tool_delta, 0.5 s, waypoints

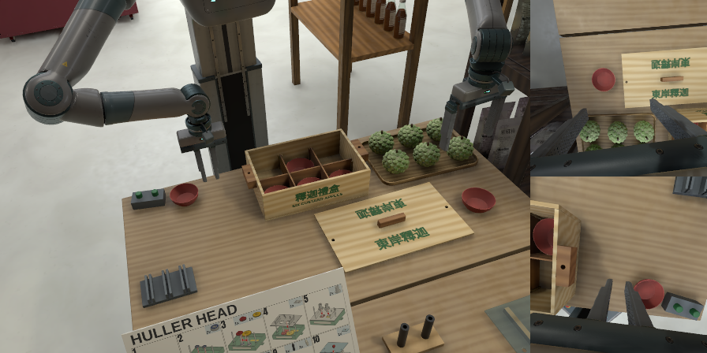R -232 862 1005, 0 100 0, -97 1 -26, 26. L 472 743 955, 0 100 0, -93 0 -36, 128. Base. Camera 1692, -5 66 75, 100 8 0

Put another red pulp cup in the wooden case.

R462590556500500500500 L500500500 B500500500
